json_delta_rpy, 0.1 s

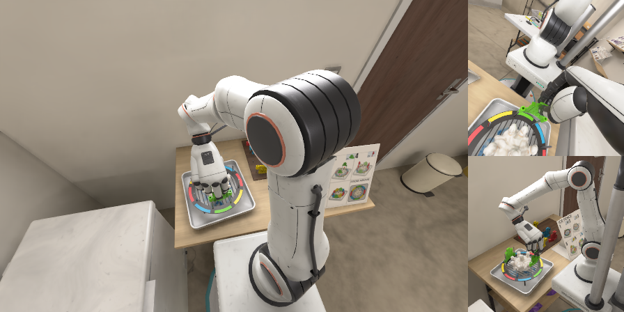R 340 135 1048, -7 -4 -100, -99 -10 8, 2, tips 21 53 176, 34 75 179, 8 77 178, -15 60 79, -31 59 72. Base. Camera 16 143 1634, 62 -12 -77, -18 -98 0

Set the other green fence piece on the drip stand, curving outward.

{"arm": {"position": {"x": 0.1, "y": -0.7, "z": -3.8}, "grip": 0.00}}
